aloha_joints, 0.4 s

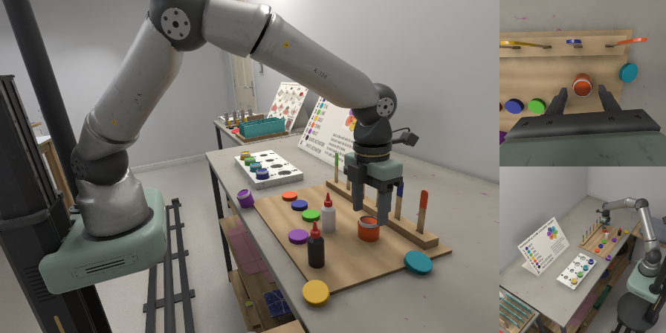R joints 44 45 29 86 -25 56 -12, 570 -249 70, 0 0 -100, 7 -100 0, 60. Torso joints 492. Base. Camera 208 -686 383, 24 91 -33, 95 -29 -11
[0.775, 0.779, 0.512, 1.509, -0.431, 0.970, -0.205, 0.54, 0.492, 0.000, 0.000, 0.000]

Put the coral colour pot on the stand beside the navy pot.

[0.763, 0.815, 0.490, 1.529, -0.447, 0.913, -0.192, 0.54, 0.492, 0.000, 0.000, 0.000]
